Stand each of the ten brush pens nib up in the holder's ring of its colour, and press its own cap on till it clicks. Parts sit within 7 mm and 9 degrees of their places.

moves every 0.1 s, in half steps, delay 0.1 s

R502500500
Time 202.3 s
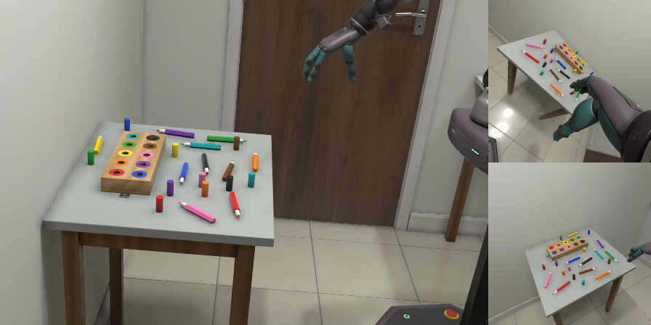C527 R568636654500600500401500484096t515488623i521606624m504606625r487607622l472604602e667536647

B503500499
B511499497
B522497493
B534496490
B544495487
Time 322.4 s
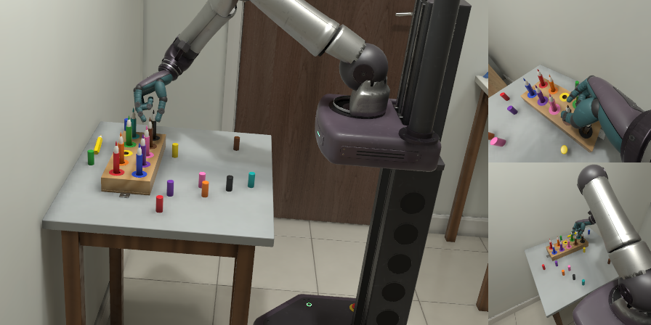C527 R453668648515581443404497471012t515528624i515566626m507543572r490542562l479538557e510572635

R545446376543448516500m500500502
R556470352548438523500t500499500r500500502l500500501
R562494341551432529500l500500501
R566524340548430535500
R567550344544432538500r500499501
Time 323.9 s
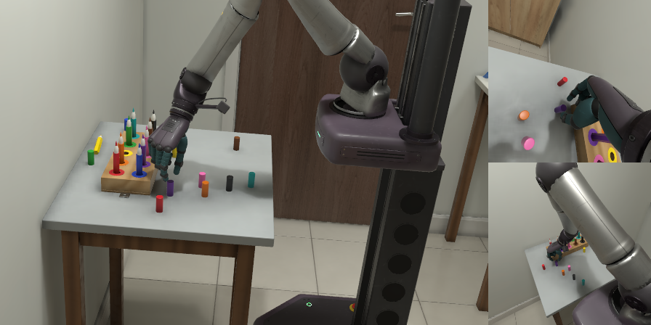C527 R471687602501600501448501414016t515525624i515569626m507543574r490540566l479539559e521561601

hold
hold
R500498502
R501498504
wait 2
R500514502
R500528502500500502500t500505500i500494500
R500538502
R502536502t500505500i500494500
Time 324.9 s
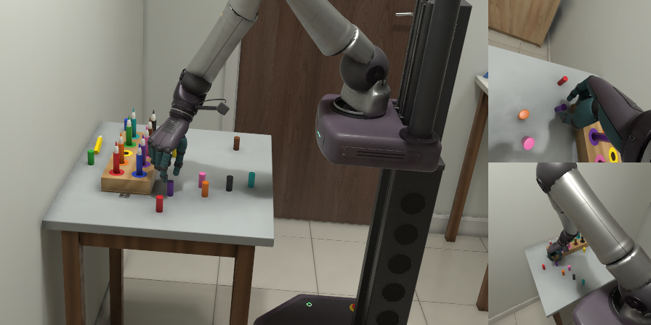C527 R471690602501600501448501414012t515527624i515566626m507543574r490540566l479539559e519564601

R502524500t500505500i500494500
Rt500504500i501494500
Rt500504500i501494500
R502500502t500502499i500496499
Rt501507498i501493497m500500498r500500498l500501499
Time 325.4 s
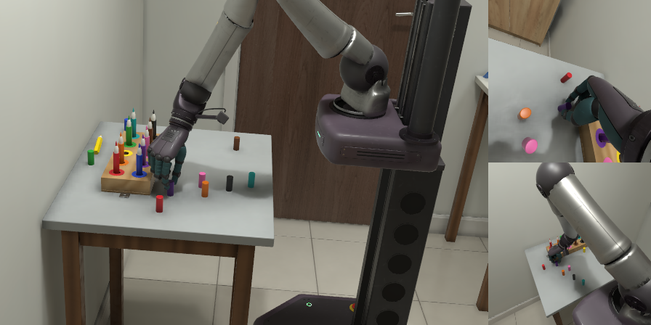C527 R471694602500600501448501414005t515532625i516560627m507543574r490540566l479539559e517566601

Rt501509497i501491496m500500497r500500497l501500497
R502492502498500500500
R502480502t501510497i501491497m500500497r500500497l501501497
R501450504m500500497r500500497l501501497
R497422507t501509498m500500497
R483396519m500500497r500500497l500500498
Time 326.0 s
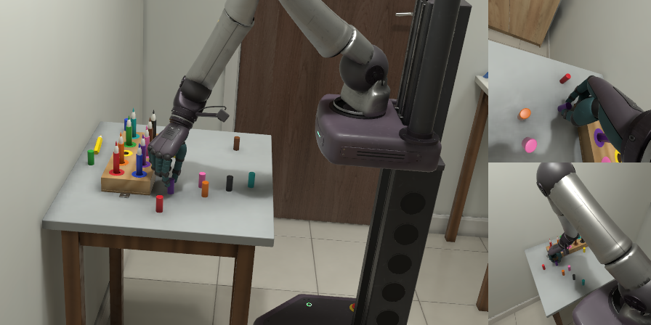C527 R471691602500600500448500415004t515532624i516559625m507544570r490540562l479540555e519564602

R467382535
R444376557m500500497r500501497l500500498
R430378574
R422396583m500500497l500501498
R425420580
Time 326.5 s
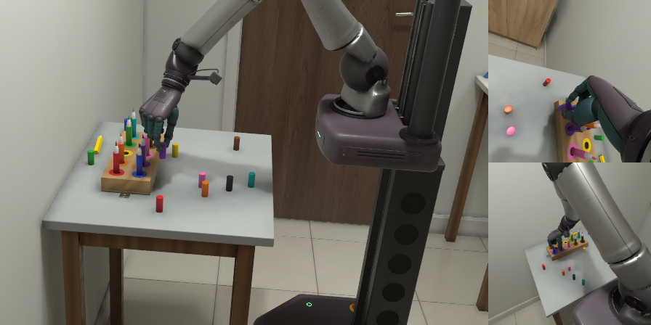C527 R463669609500600500448500414004t515532624i516559625m507544566r490541558l479540553e527554605

R441454566m500501497r499501499
R461482547
R480502525
R490512512r500501499l500501499
hold
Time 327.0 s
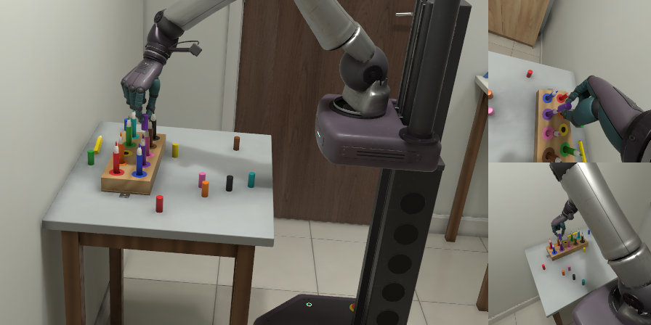C527 R451659621500600500448500414004t515532624i516559625m507545563r490541557l478541551e524556610

hold
hold
hold
R502514500500500502500
R502528500
R502542500498500502500
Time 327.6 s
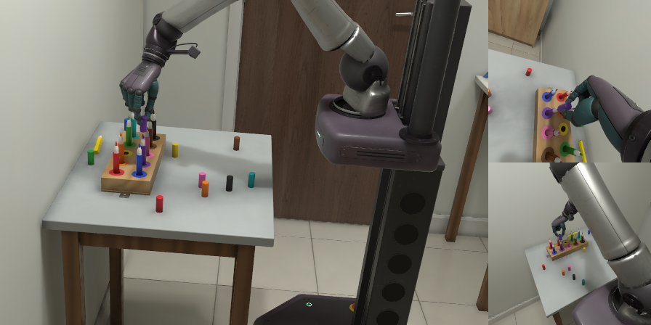C527 R451661621500600500448500414004t515532624i516559625m507545563r490542556l478542551e522557610

R502544500
R502540502
R502530500t501507498i501493498r500501500
Rt500502499i500498499
R502504502t500499500i500501500r500499500
